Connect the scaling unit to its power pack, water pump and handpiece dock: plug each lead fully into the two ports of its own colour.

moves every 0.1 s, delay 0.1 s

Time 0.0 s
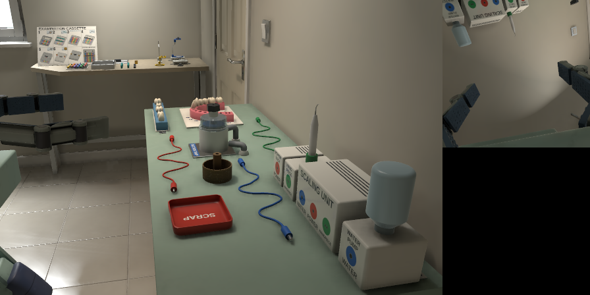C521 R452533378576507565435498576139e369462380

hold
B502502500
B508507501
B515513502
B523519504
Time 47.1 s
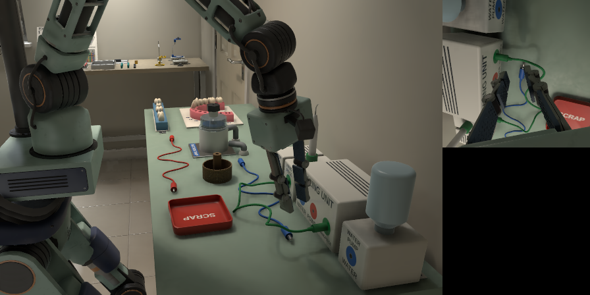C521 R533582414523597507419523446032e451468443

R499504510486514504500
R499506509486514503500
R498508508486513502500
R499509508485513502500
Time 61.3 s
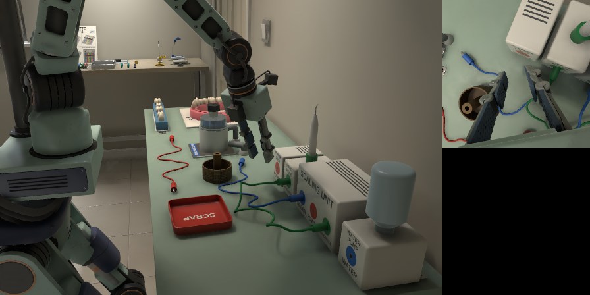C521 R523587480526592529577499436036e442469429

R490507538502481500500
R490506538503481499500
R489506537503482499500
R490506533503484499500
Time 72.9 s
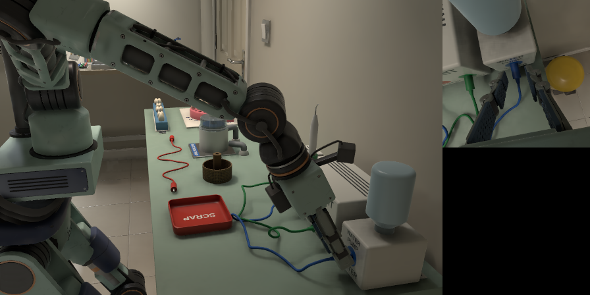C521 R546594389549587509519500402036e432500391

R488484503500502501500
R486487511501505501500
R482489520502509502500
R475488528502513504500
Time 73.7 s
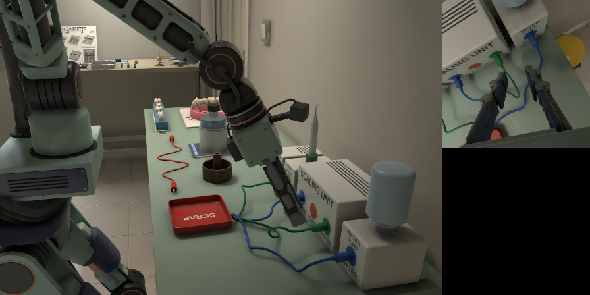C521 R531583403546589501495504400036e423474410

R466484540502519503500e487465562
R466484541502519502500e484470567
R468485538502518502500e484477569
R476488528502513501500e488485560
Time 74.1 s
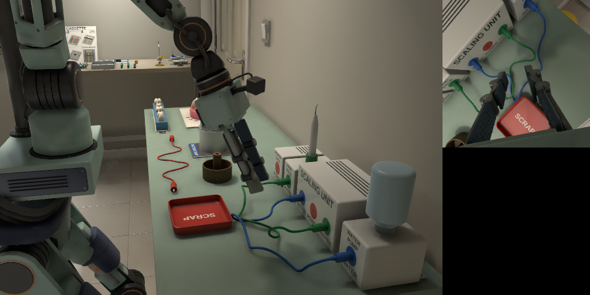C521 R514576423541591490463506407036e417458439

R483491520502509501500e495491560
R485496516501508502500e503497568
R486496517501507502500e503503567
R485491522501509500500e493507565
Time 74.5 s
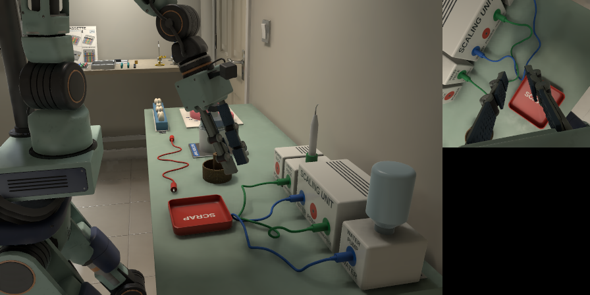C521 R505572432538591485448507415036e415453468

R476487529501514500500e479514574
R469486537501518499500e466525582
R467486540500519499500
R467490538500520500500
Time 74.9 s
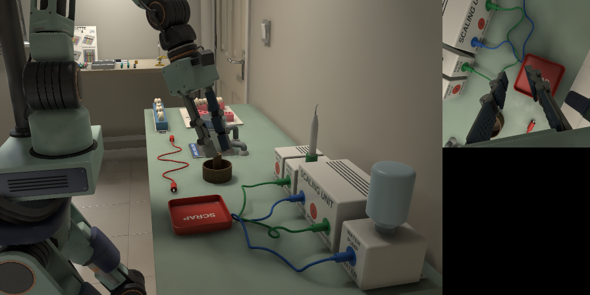C521 R495567445534591478432508427036e406460501

R471500534499519500500
R474512530497519501500
R477524525496519502500e488547544
R479533522495519503500
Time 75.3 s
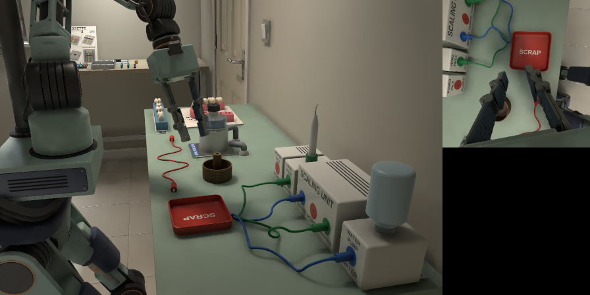C521 R482567461528590467414508449036e390480528

R481538520494519503500
R483537518494518502500
R485533515494515501500
R488526512495512501500e498525513
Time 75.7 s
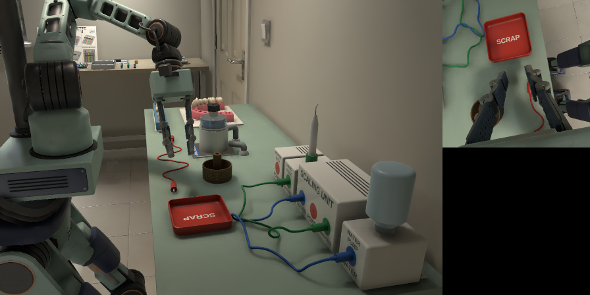C521 R474581469516587454404502471036e388501544

R492517508497508501500e501507504
R495510504499504501500e501499500
R498504502e500497499
R500501501501500500500e501496499
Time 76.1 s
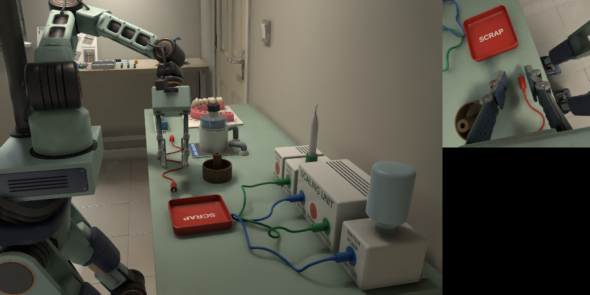C521 R470591474507583445401500488036e388509547

hold
R500500500
R499500501
R499501503500501500500
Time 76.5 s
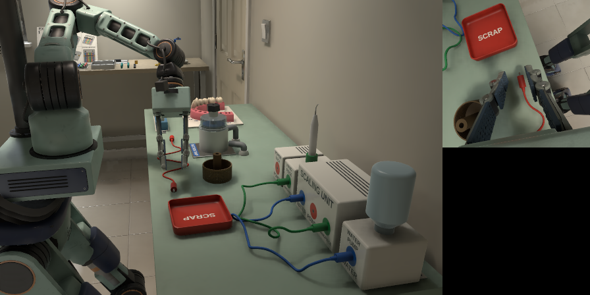C521 R469592474507584446401500488036e388508547

R499502505500502500500
R499502506500502500500
R499502505
R499501503501501500500
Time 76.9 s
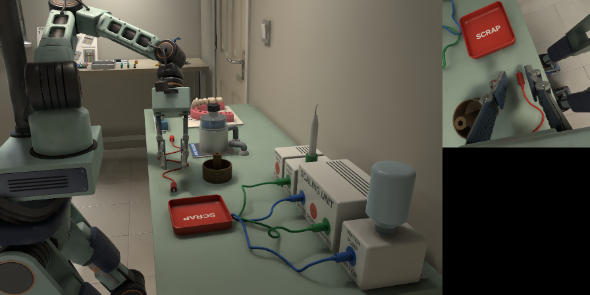C521 R469592476506584446401500490036e387509548

hold
hold
R500502500
R500505500
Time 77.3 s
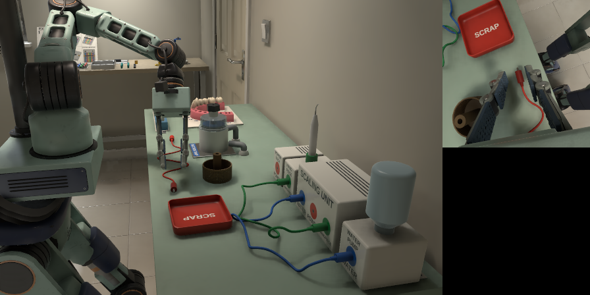C521 R469592477505584447400500491036e387509547

R500508501
R499512502
R499515503501499500500
R500517502
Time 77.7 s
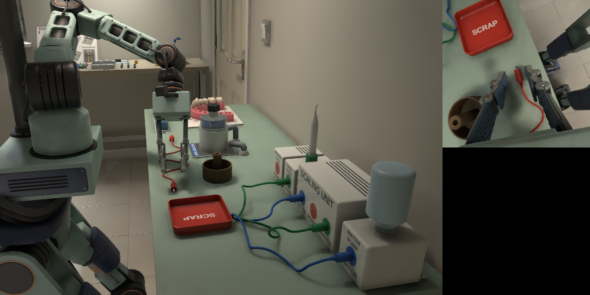C521 R469596477505584446400500491036e388510548

R500517502
R500513502501500500500
R499509502
R500506501501499500500
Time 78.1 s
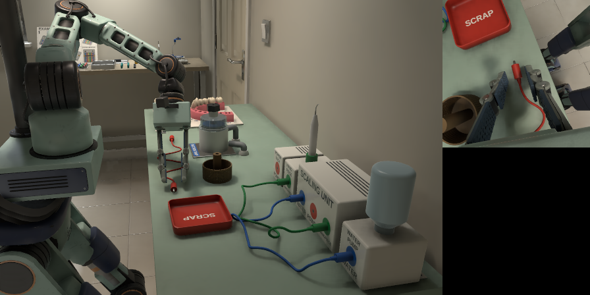C521 R468603478505585447400500490036e390512549

hold
hold
hold
R500500500500500500464
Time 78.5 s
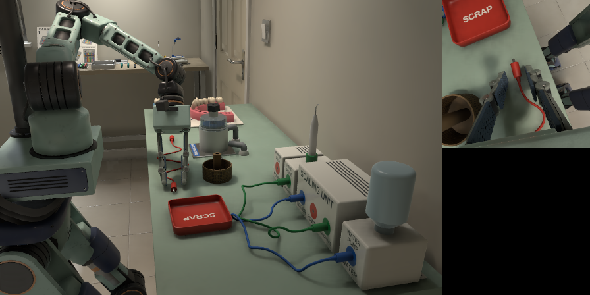C521 R468605478506585448401500489036e391512549

hold
hold
hold
hold
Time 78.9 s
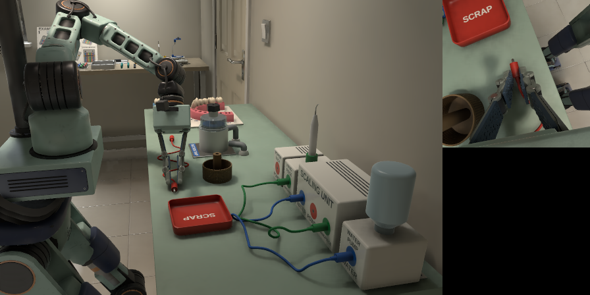C521 R468605478506585448401500489015e391512549

hold
hold
hold
R501502499
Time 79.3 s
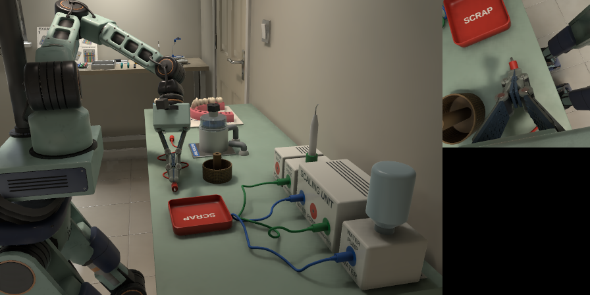C521 R468604479506585448401500489000e390512549

hold
hold
hold
hold
R500501499500500500526
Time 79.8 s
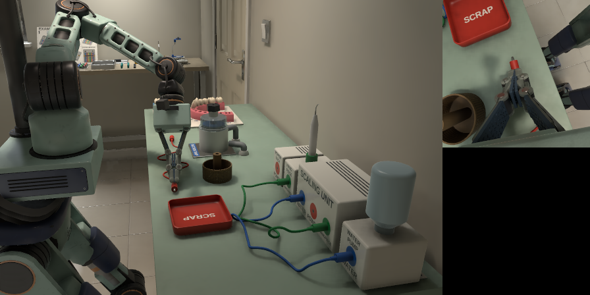C521 R469604478506585448401500489000e390512549

hold
hold
hold
hold
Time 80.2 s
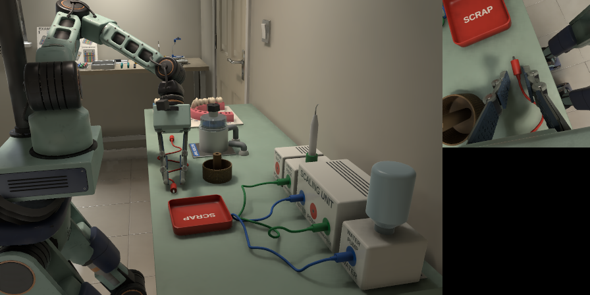C521 R469604478506585448401500489033e391512549

hold
R500499500
R500497499
R500493498
R500488497
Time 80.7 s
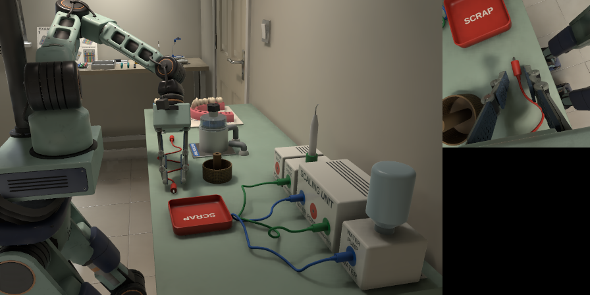C521 R469604478506585448401500489032e391511549

R501485496
R501488496
R501492498
R500496499
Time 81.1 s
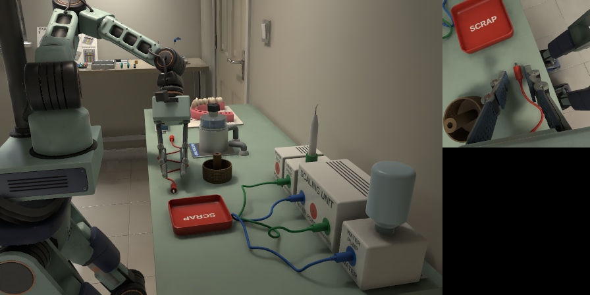C521 R469598476506585448401500489033e390509548

hold
R500500500
hold
R500500500500500500504
R500502500
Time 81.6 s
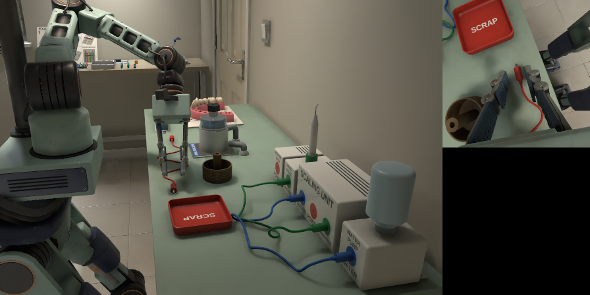C521 R469597476506585448401500489033e390508548

R500504500
R500506499
R499509499
R499513499500499500500
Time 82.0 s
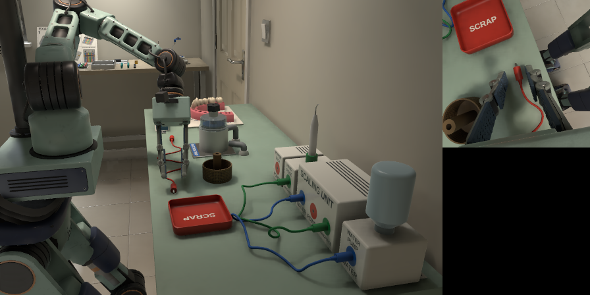C521 R469599476506585448401500489037e390509548

R499515499
R499513498500499500500
R500511498
R500508499
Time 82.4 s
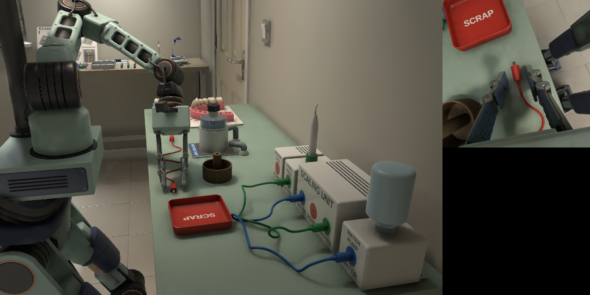C521 R468605475506585448401500488037e392511549

R499506500
R499506500501500501490
R499506500501500501490
R499506500501500500490
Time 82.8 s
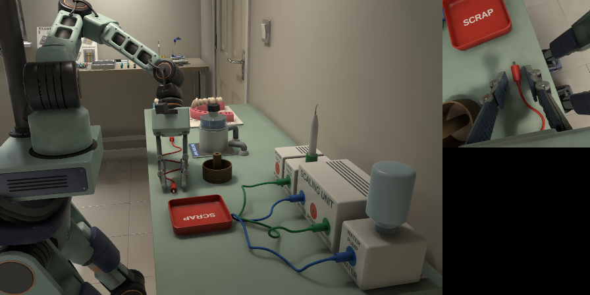C521 R469605475507585448401500488034e393511549

R498506500500500501490
R499506500500500501490
R499506500501500501490
R498505500501500501492
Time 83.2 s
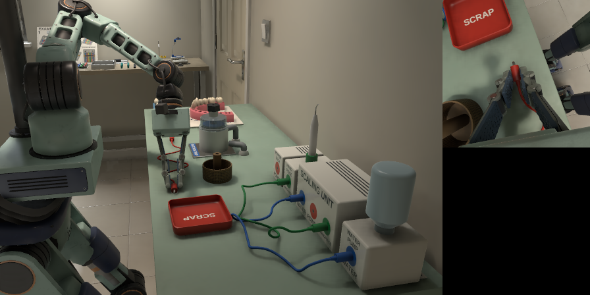C521 R469606475507585448401501487016e392511549

R498505500501500501492
R498505500501500501492
hold
R499502500
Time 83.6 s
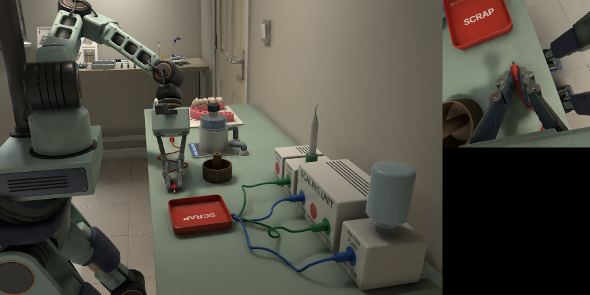C521 R469606475508585448401501487015e392511549

R498498500
R498488500
R500476500
R500475500
